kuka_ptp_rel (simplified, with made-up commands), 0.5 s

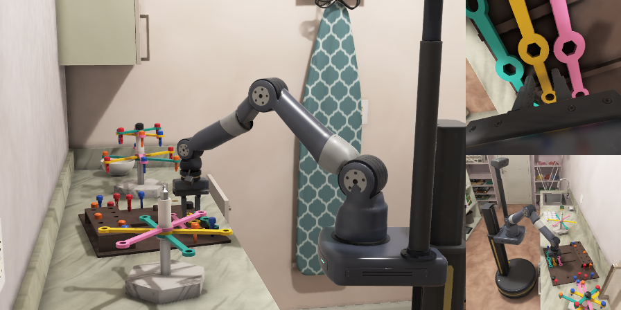R joints 31 59 60 0 61 42, 558 -296 35, 1 0 -100, 96 30 1, 30. Torso joints 594. Base. Camera 415 1727 633, 0 -98 -19, -100 0 0

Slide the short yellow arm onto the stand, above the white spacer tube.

PTP_REL {A1 0.03, A2 -0.27, A3 -0.05, A4 -0.01, A5 0.34, A6 -0.02}
GRIP(0.2)
